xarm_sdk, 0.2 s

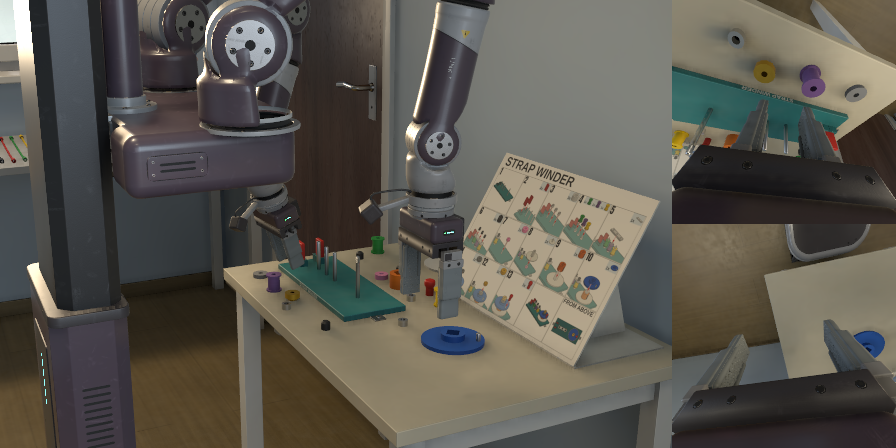R 296 -258 171, 0 0 -100, 0 100 0, 94. L 302 284 65, 32 12 -94, -18 98 6, 40. Base. Camera -325 -1292 629, 40 87 -28, 91 -42 0
right.set_servo_cartesian([295.6, -258.3, 170.9, 179.9, -0.1, -180.0])
right.set_gripper_position(850)
left.set_servo_cartesian([302.1, 284.1, 64.8, 176.3, 19.3, -170.8])
left.set_gripper_position(358)
base.move(0.0, 0.0, 0.0)

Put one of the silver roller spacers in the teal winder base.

right.set_servo_cartesian([294.8, -257.7, 171.2, 179.9, -0.1, -180.0])
left.set_servo_cartesian([279.1, 240.3, 52.6, 179.7, 5.8, -167.0])
